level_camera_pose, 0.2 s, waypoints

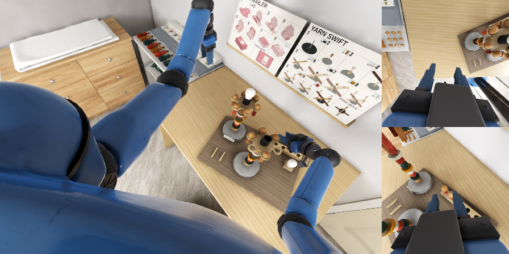R 476 732 403, -23 61 76, 96 0 29, 36. L 77 482 689, 16 98 7, 39 0 -92, 48. Base. Camera 920, 0 85 53, 100 0 0
R619683351477561576596500529036 L519621422516598507539500408048 B500500500

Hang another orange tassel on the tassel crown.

R619693365486558581599500517036 B501500500
